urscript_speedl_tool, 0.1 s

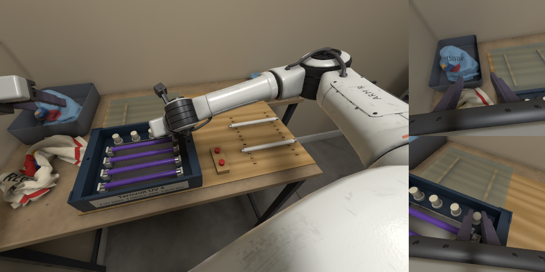R -130 414 424, -32 74 59, 88 0 47, 20. L -469 289 399, -16 71 69, 97 0 23, 70. Base. Head -28 47. Camera 1273, 0 73 68, 100 0 0

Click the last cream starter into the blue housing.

speedl(in_tool([0.004, 0.002, -0.008, 0.02, -0.01, 0.01]), a=5) # right
rq_move(186) # right
speedl(in_tool([0.000, 0.000, 0.000, 0.00, 0.00, 0.00]), a=5) # left
rq_move(116) # left
set_base([0.000, 0.000, 0.00])
set_head([0.00, 0.00])
